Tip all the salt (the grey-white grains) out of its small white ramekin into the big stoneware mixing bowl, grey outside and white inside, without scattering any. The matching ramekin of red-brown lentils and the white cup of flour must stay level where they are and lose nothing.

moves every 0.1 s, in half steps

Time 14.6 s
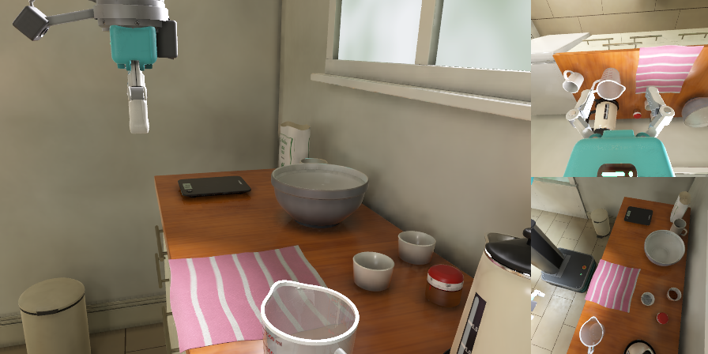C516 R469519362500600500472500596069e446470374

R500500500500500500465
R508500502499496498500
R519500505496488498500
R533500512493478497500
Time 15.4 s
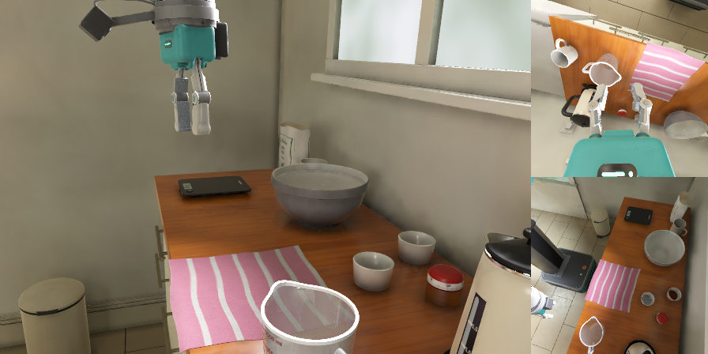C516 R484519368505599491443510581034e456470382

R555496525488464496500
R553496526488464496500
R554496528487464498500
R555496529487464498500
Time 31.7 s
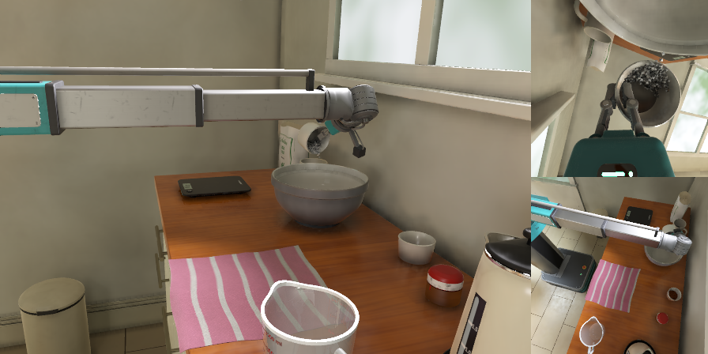C516 R544553538469550581420531449006e534528494

R501462502523500514500
R500460500523500514500
R499460498523500514500
R499458498523500514500
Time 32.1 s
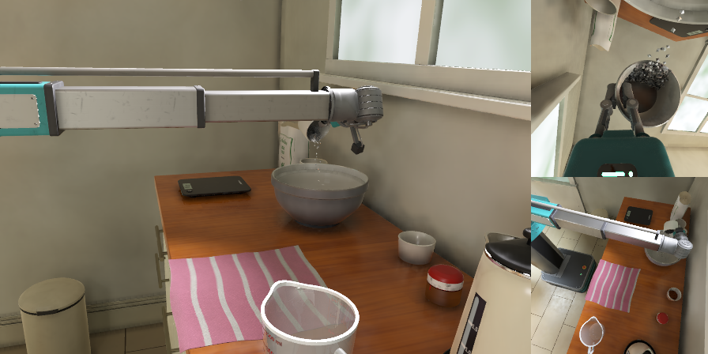C516 R545544538465533588416531455006e536528491

R500458500523500514500
R500456500523500514500
R500456500522500513500
R500458500522500513500
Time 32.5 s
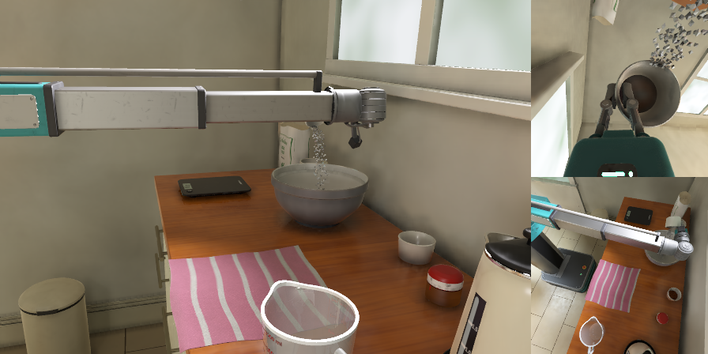C516 R545535538462514592413530460006e538528489

R500464500518500510500
R499472498512500509500
R499484498508500505500
hold
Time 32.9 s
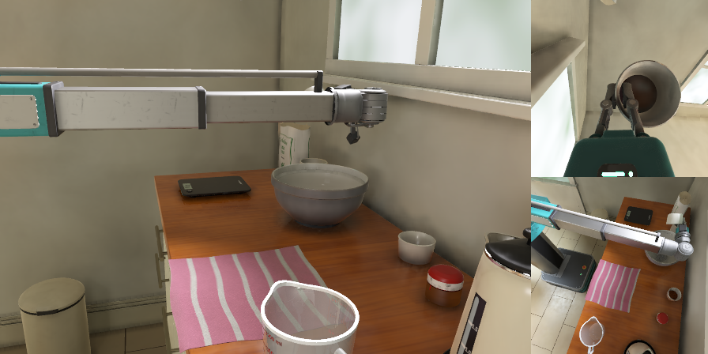C516 R545530538462504592412528462006e538528488

hold
hold
hold
R498512501493500497500
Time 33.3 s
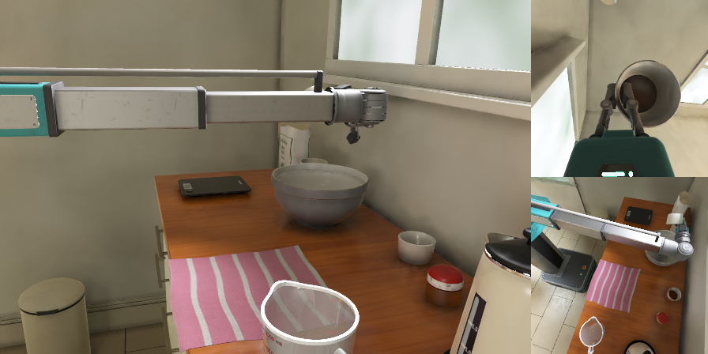C516 R545531538462505592412529462006e538528488

R498528501485500491500
R498544501477500486500
R500556500471500483500
R500560500467500480500
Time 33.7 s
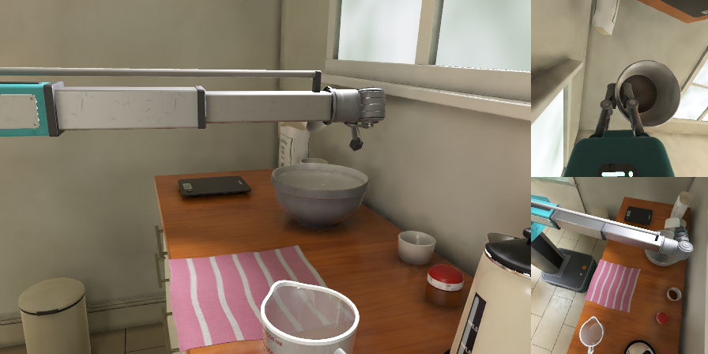C516 R545541538464526589415531457006e537528489

R498560501467500480500
R498558501467500480500
R499556498467500480500
R502554496467500480500
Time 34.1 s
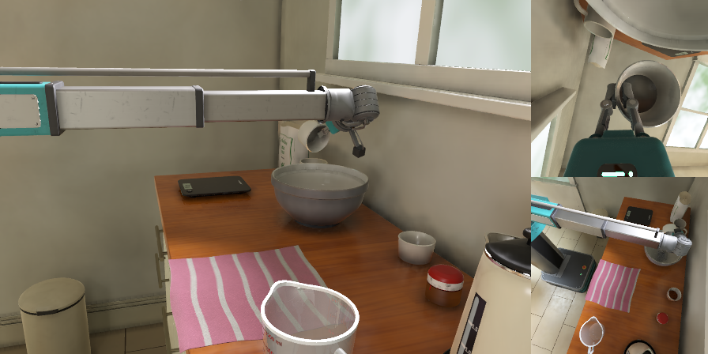C516 R544554538469552580420532449006e535528493

R501552495467500480500
R502548496467500480500
R502544496467500480500
R503542493467500480500
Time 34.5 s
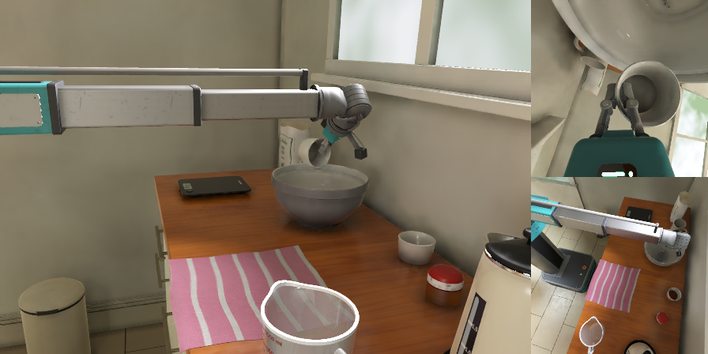C516 R545564537479574564425530441006e531528499

R502538492469500479500
R503536493470500481500
R502532496468500482500
R502528496467498480500
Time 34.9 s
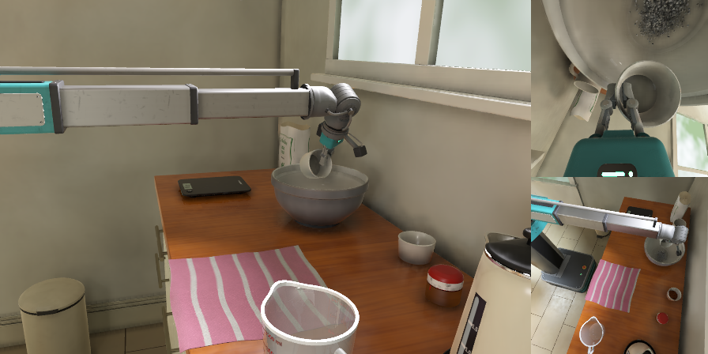C516 R546572536491589544429525434006e526528506

R501522495469498479500
R501518497469498479500
R501516497469498479500
R500510500469498479500
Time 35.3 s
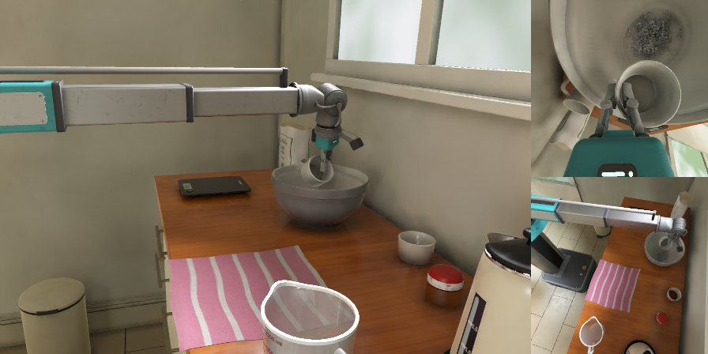C516 R546576535505598521434520427006e520528515

R498506501469498479500
R497500502469498479500
R496496505469498479500
R498492504469498479500
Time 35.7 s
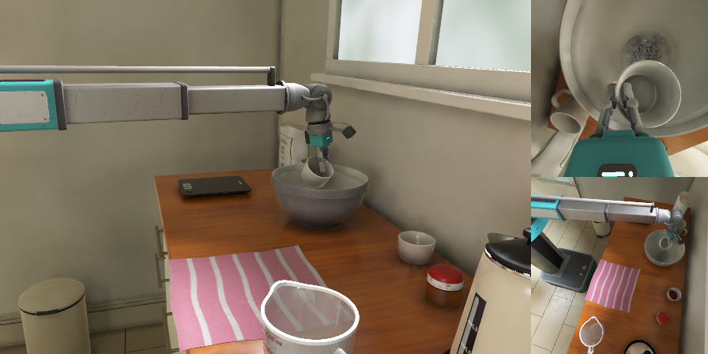C516 R546576536521598498438512422006e513528526

R498488504469496479500
R497484502469496479500
R495480503469496479500
R497476499470496478500
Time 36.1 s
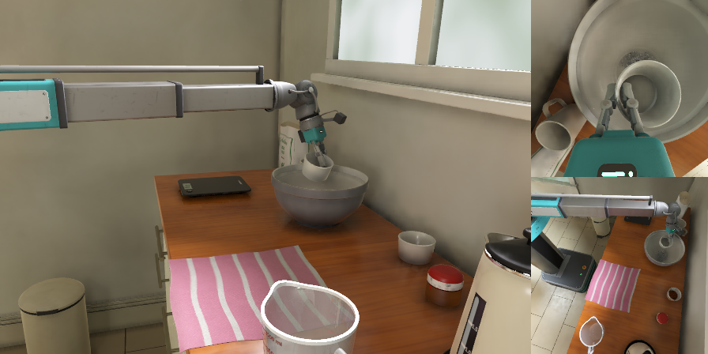C516 R545572536536590476442502419006e505528536

R500472496470496478500
R503468475470494478500
R508466451473494479500
R511472423481492484500
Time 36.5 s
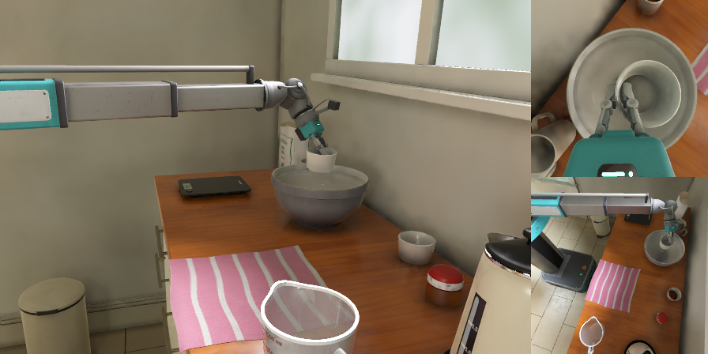C516 R547566529551577461445494417006e499528538

R516482403487492489500
R520490394492494495500
R521496396496494498500
R519498397499492498500
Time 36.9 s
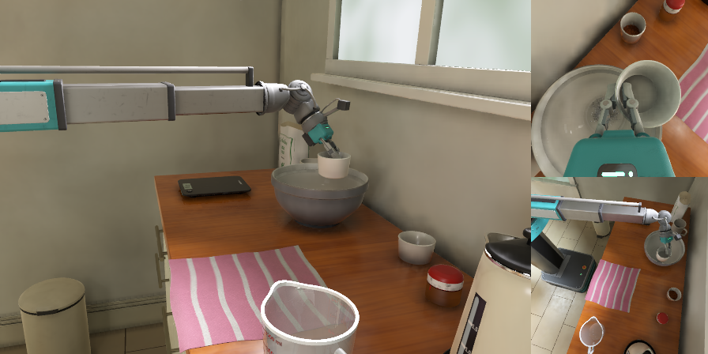C516 R551564506556573461450492414006e499528518

R518500395500492500500
R518500395500494500500
R519500397500494500500
R518500395500492500500
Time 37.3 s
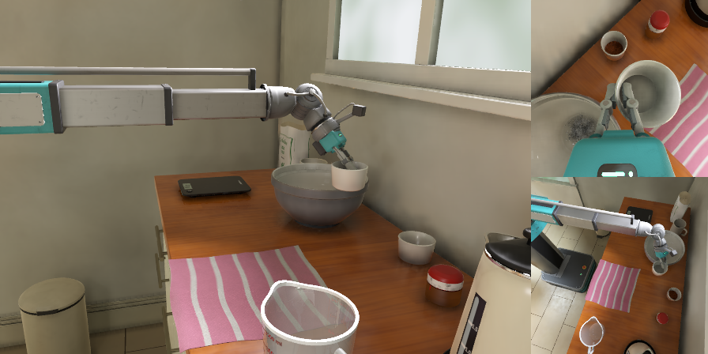C516 R555564482558573464454493411006e502528496

R518498395500492500500
R518498395499492498500
R518498400500492500500
R516500411500492500500
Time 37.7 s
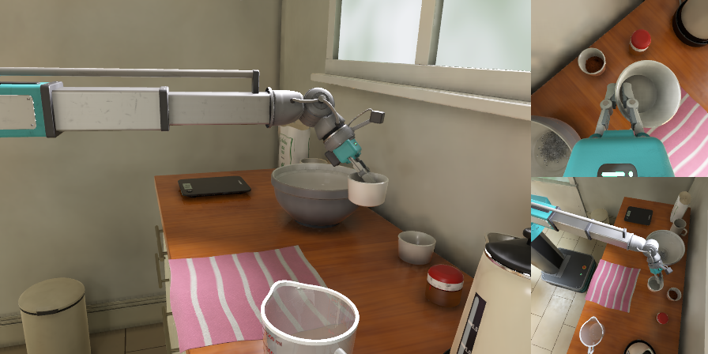C516 R560564460560573468460493409006e504528474

R514500426498494501500
R509498445498496501500
R508498463
R503498482
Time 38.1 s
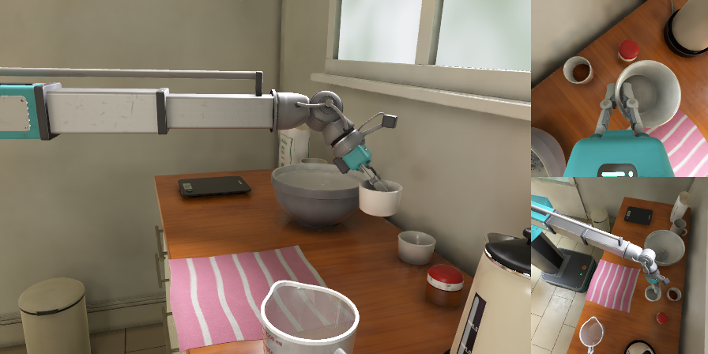C516 R562564449561573469463492408006e506528462

R500498496500500500500
hold
R499500498
hold
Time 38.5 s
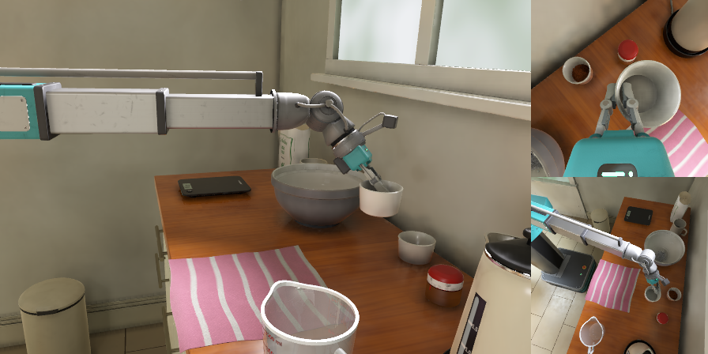C516 R562564448561573469463492407006e506528461

R500506500e498508501
R498516501e498520501
R500530500e498532501
R500542500e502540499
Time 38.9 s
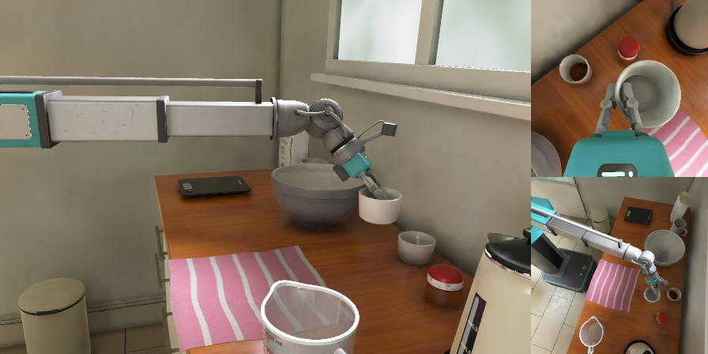C516 R562569448561573469463492407006e506532461

R500552500e503544498
R500554500e503544498
R500552500e502544499
R497552499e499542498
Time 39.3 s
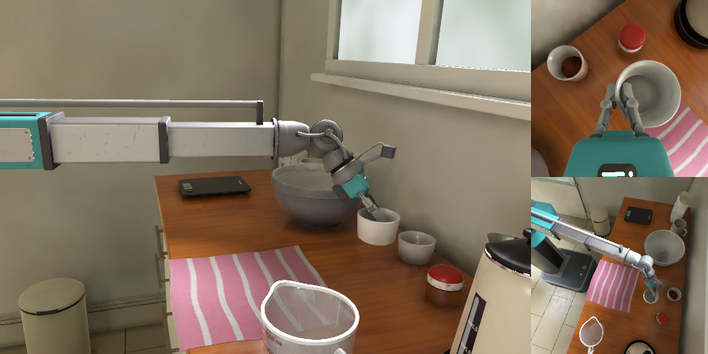C516 R562579449560574470463493407006e507542461

R497548499e497542499
R500550500e500542500
R500550500e502542499
R500550500e500542500
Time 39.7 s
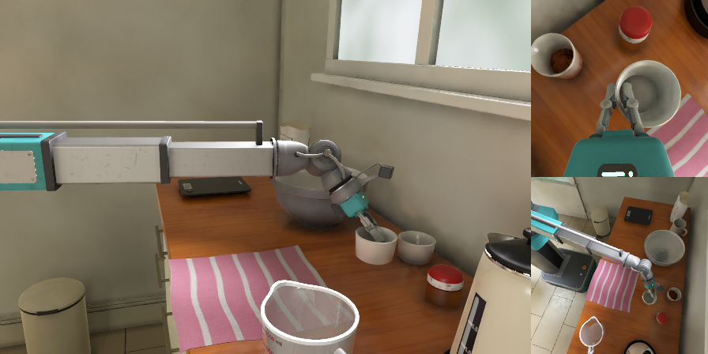C516 R562589448560574470463493407006e507552461

R500548500e500542500
R500550500e500542500
R498550501e500542500
R498544501e496542500
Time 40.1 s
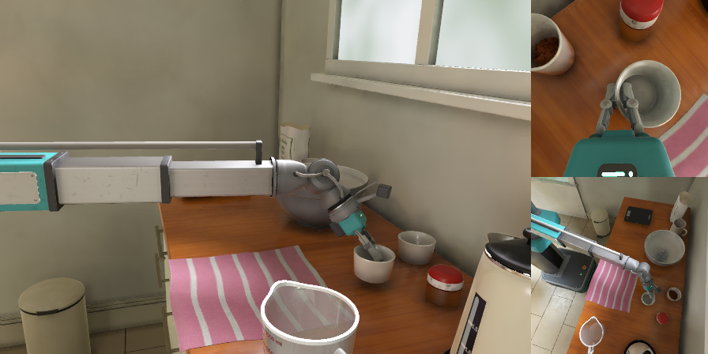C516 R562599449560574470463492407006e507562461

R500532500e494540501
R500518500e496522500
hold
hold
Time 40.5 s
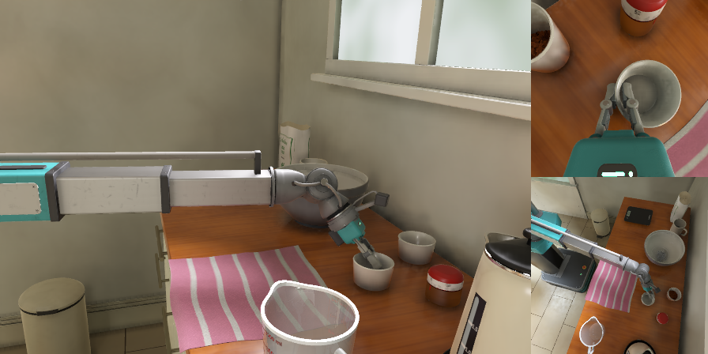C516 R562603449561573469463492407006e506567461

R499500498502500499528
hold
hold
hold
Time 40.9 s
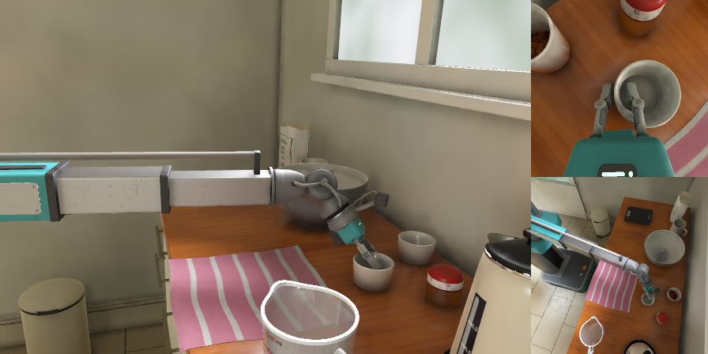C516 R562603448561573470463492407023e506567461

hold
hold
hold
hold
R500496500
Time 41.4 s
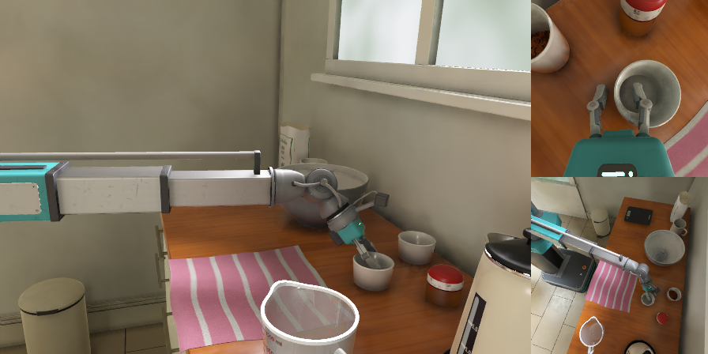C516 R562603448561573470463492407034e506567461

R500486500e501486502
R500470500e500472500
R500456500e498460501
R500444500e495456503
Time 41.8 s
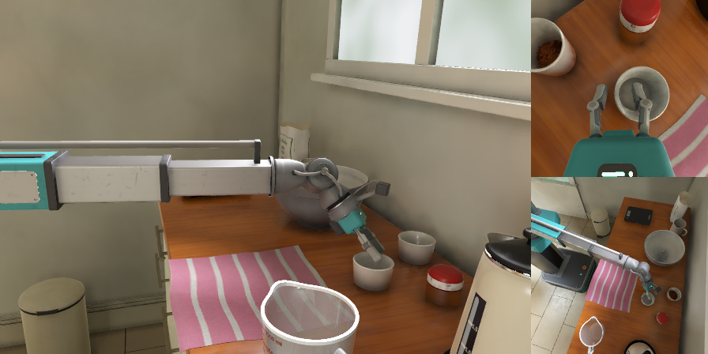C516 R562596448562572469463492407034e506561461

R500444500e495456503
R500446500e497456502
R500446500e498458501
R500448500e498458501
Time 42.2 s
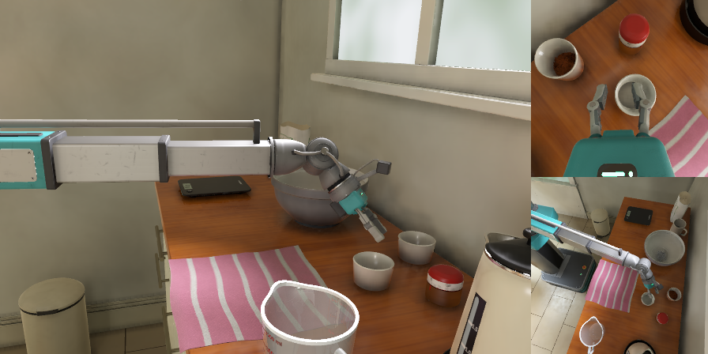C516 R562585448563571469463492407034e506551461

R500448500e498458501
R500450500e500458500
R500456500e502458499
R500470500e503466498
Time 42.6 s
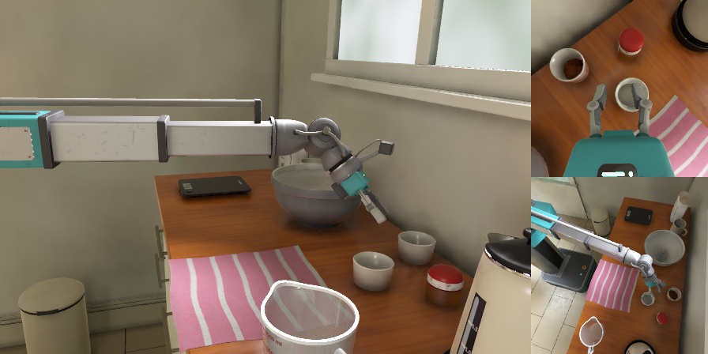C516 R562576449562572469463492407034e506541461

hold
hold
hold
hold
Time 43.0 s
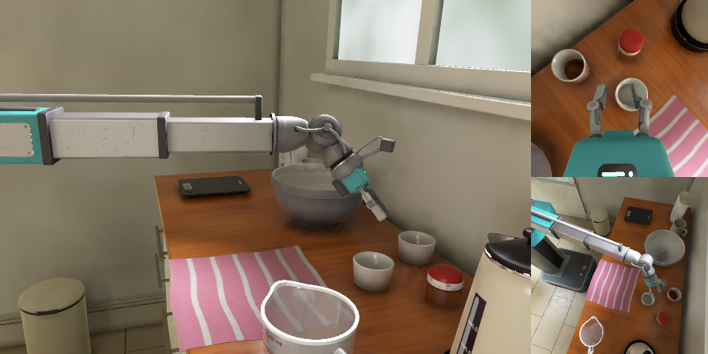C516 R562575449561573470463492407034e506540461

hold
hold
hold
hold
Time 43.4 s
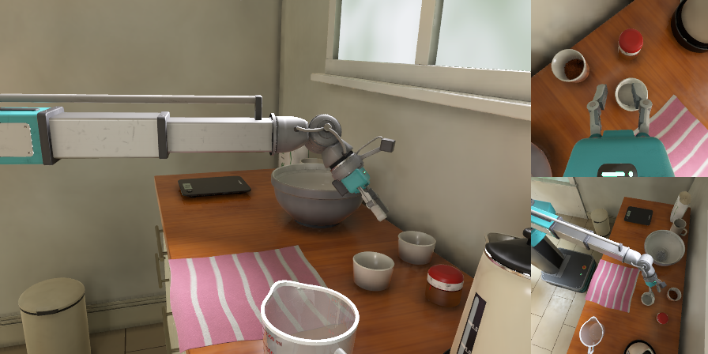C516 R562575449561573470463492407034e506540461

hold
hold
hold
hold
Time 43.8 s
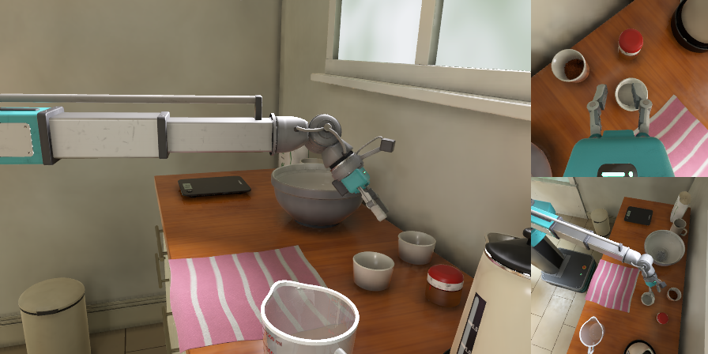C516 R562575449561573470463492407034e506540461

done
